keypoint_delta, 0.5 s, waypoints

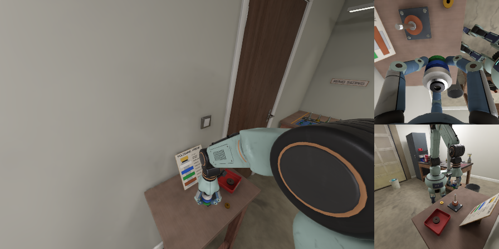R 90 571 364, 0 100 1, 0 1 -100, 40, tips 0 -27 146, 24 14 146, -25 15 146. Base. Camera 702, 0 45 89, 100 0 0

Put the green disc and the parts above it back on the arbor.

R530486587499500484501500514t500513496i484491493m516490493 B500500500
